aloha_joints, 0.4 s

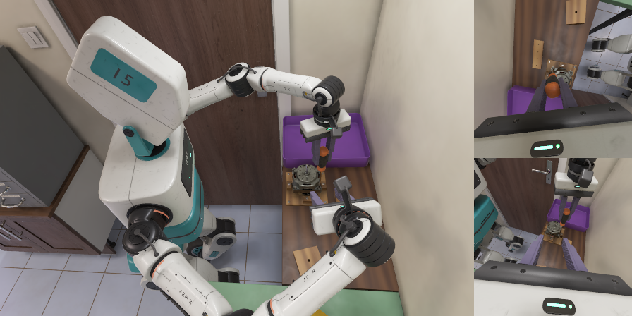R joints 90 50 -57 76 -54 94 -52, 504 -183 324, -1 77 -63, 100 0 0, 50. L joints 109 -1 -92 46 -74 101 -32, 551 9 231, 0 0 -100, -99 -17 0, 29. Torso joints 280. Base. Camera 347 -581 970, -6 66 -75, 99 -8 -15
[1.907, -0.019, -1.614, 0.807, -1.292, 1.766, -0.558, 0.23, 1.566, 0.871, -0.999, 1.328, -0.934, 1.643, -0.901, 0.39, 0.280, 0.000, 0.000, 0.000]

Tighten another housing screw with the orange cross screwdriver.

[1.881, -0.034, -1.566, 0.781, -1.345, 1.789, -1.470, 0.00, 1.567, 0.870, -0.999, 1.325, -0.933, 1.645, -0.901, 0.39, 0.280, 0.000, 0.000, 0.000]
